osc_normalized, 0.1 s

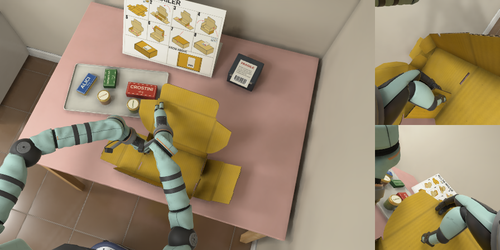R 706 3 952, 37 19 -91, 80 43 42, 55, tips 13 5 105, 18 74 105, 4 72 105. L 605 30 810, 13 0 -99, -4 100 0, 0, tips 14 -32 103, 17 -41 104, 4 -41 104. Base. Camera 297 -293 2080, 35 16 -93, 41 -91 0

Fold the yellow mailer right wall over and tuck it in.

[-0.074, -0.005, 0.025, 0.000, 0.000, 0.000, -0.42, 0.000, 0.000, 0.000, 0.000, 0.000, 0.000, 0.000, 0.000, 0.000, 0.000, 0.000, 0.000, 0.000, 0.000, 0.000, 1.00, 0.000, 0.000, 0.000, 0.000, 0.000, 0.000, 0.000, 0.000, 0.000, 0.000, 0.000, 0.000]
